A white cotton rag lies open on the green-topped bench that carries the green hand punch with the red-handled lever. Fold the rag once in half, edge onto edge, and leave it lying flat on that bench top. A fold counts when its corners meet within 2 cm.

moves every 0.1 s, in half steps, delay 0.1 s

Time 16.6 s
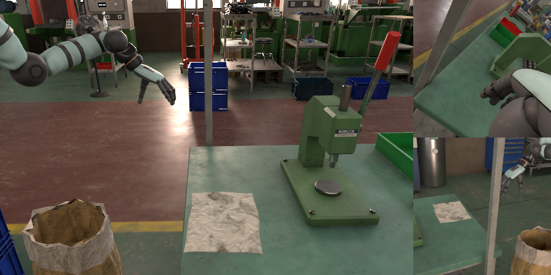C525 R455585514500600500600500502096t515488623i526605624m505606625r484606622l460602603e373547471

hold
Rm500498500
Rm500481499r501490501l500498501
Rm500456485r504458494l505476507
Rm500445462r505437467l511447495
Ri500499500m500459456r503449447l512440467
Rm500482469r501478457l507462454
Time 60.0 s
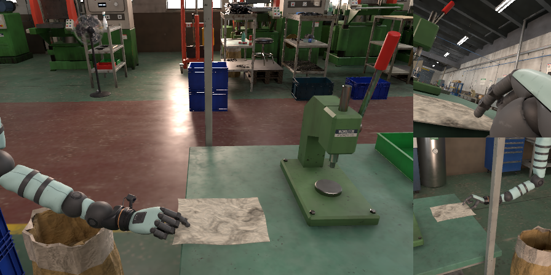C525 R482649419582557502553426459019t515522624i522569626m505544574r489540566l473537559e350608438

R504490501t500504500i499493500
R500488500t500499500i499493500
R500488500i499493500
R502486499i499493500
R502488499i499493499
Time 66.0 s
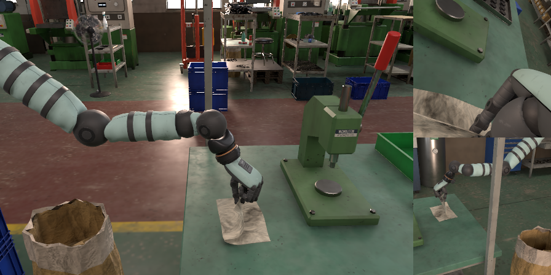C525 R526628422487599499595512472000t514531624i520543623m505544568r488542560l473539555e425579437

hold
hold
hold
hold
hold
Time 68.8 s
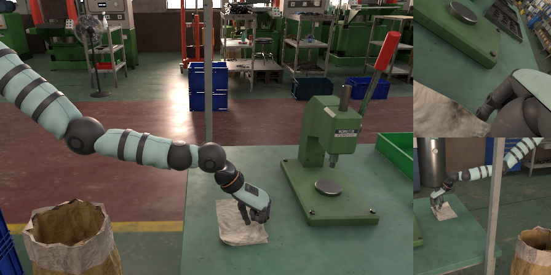C525 R533643419503600500599497490005t515529624i521554626m505544571r489540563l473538557e423581428

R513498500
R515496499
R515496501
R516494503
R515490501
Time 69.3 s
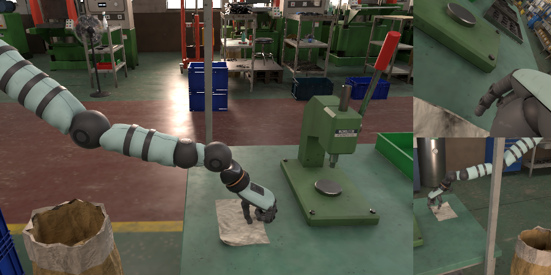C525 R537642419502600500599498490022t515521624i523572625m505544574r489540566l473537559e427576428

R513482500
R511476500
R507460502
R498446501499502498500t500497500i500502500
R487440498502510493500t500494500i501506500
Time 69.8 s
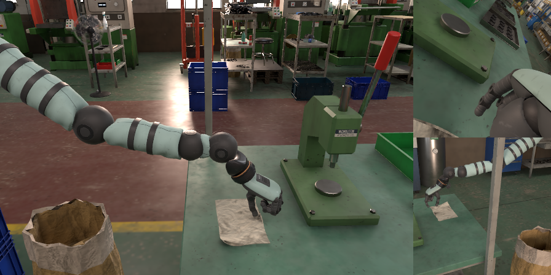C525 R540634419503600500599497489023t515521624i523572625m505544574r489540566l473537559e430573428

R477438500502516487500t500498500i500502500
R466440499502514482500t500496500i500504500
R455444499502508482500t500494500i500505500
R446452496502504482500t500491500i501509500
R442460497500502483500t500489500i501510500
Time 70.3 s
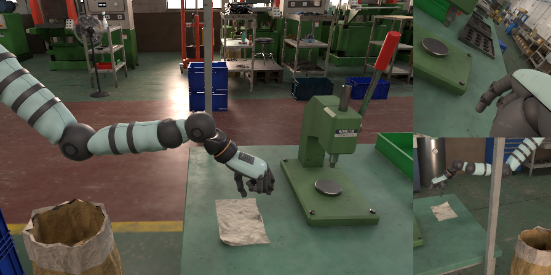C525 R532618419517598501596483479034t515513624i523580625m505544574r489540566l473537559e417587431

R444472497501500485500t500489500i501511500
R454482497500500489500t500489500i501511500
R476492498500500494500t500489500i501511500
R494498500t500489500i501510500
Rt500490499i501509499
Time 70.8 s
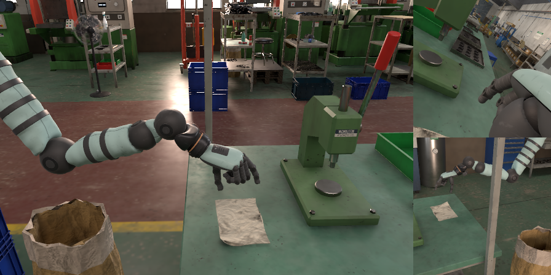C525 R521612419528596501594473479060t515496624i525598626m505544574r489540566l473537559e403597431

R500500500
hold
hold
R508514480
R515530459
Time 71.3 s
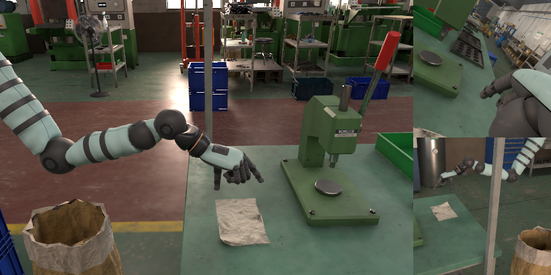C525 R521612418528596501594473479071t515488623i526604625m505544574r489540566l473537559e403597431

R517544447
R518552449
R514560455
R508564461
R503562471
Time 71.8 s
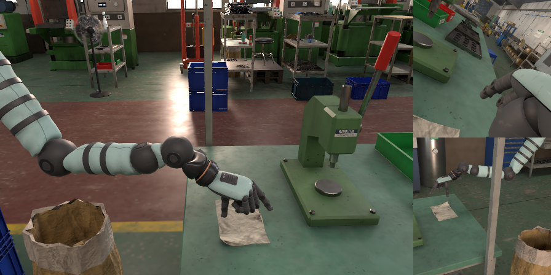C525 R526626405527596501594473479071t515488623i526604625m505544574r489540566l473537559e405595425

R500554481
R501542491
R501536496
R499528498
R498522501
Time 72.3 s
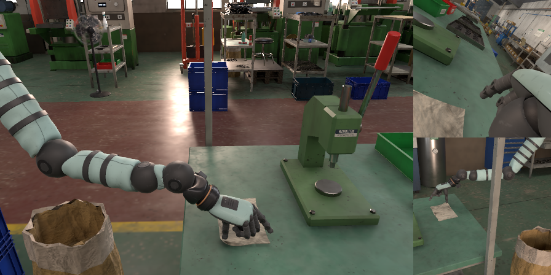C525 R526639401528596501594473479071t515488623i526604625m505544574r489540566l473537559e405594423

R500514500
R500504500
R500500500
hold
hold
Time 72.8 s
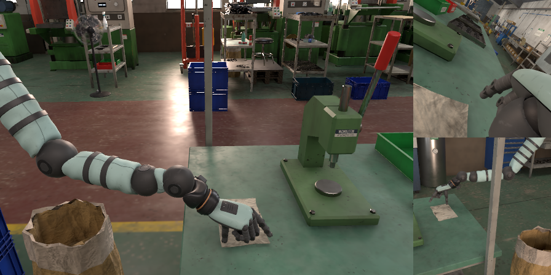C525 R526641401528596501594473479072t515488623i526604625m505544574r489540566l473537559e405594423

hold
R500492500t501500500
R500482500
R500476500
R500472500
R496466501
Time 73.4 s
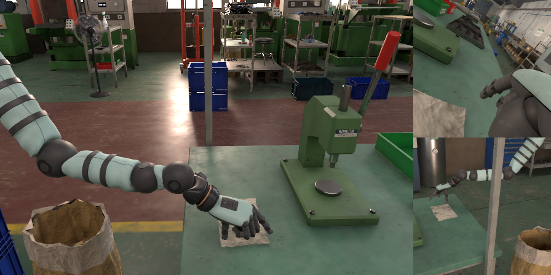C525 R526638401528596501594473479071t516488623i526604625m505544574r489540566l473537559e405594423

R495458504t499500500
R487446507
R482436510
R473430514
R468428518
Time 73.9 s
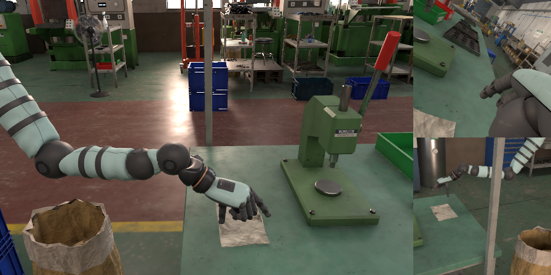C525 R523625403528596501594473479072t515488623i526604625m505544574r489540566l473537559e403596424

R469438520
R472454518
R482474510
hold
hold
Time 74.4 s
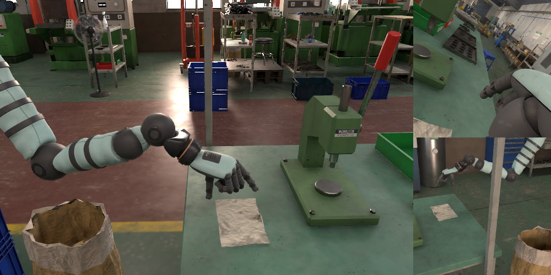C525 R516610407528596501594473479072t515488623i526604625m505544574r489540566l473537559e400598425

hold
hold
hold
hold
hold
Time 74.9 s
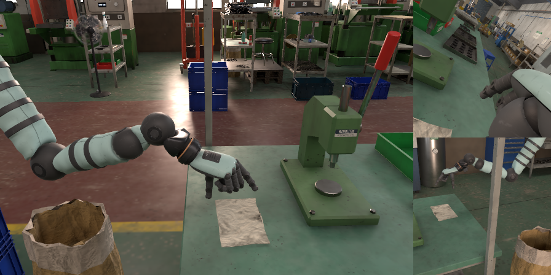C525 R515610407528596501594473479072t515488623i526604625m505544574r489540566l473537559e400598425

hold
hold
hold
hold
hold
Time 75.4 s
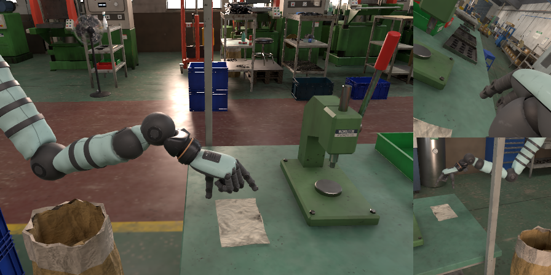C525 R516610407528596501594473479072t515488623i526604625m505544574r489540566l473537559e400598425

done
